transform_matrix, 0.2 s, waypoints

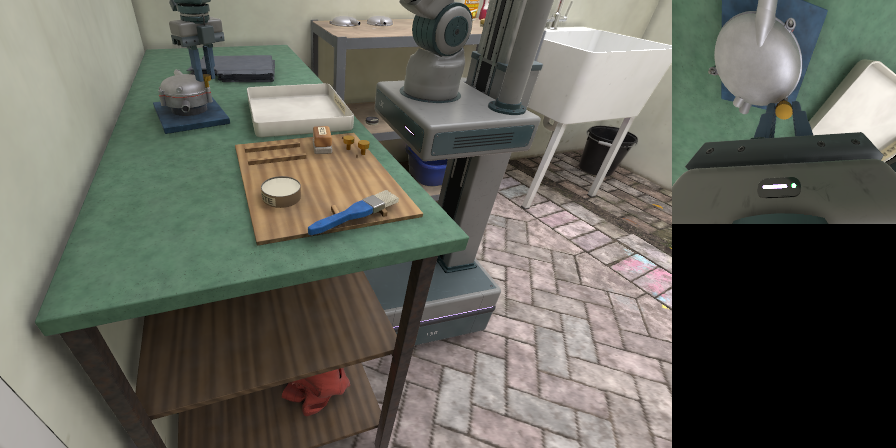R 643 -86 933, 1 -1 -100, -83 -56 0, 23. Base. Camera 577 917 1195, -22 -77 -60, -97 25 3
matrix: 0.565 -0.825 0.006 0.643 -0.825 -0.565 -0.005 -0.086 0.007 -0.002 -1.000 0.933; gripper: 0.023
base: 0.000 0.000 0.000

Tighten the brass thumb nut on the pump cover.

matrix: 0.048 -0.999 0.006 0.642 -0.999 -0.048 -0.015 -0.084 0.015 -0.005 -1.000 0.936; gripper: 0.000
